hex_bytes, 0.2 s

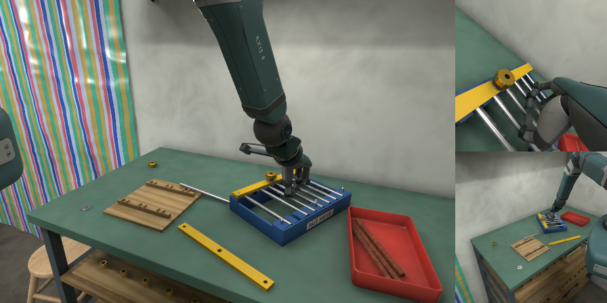R 178 355 625, 10 100 -2, 70 -5 72, 5, tips 18 31 106, 27 58 109, 6 44 63. Base. Camera 393, 0 36 93, 100 0 0

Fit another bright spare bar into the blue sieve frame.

7F680979F800800800EC98008008007D681C8018007FE83D800800800
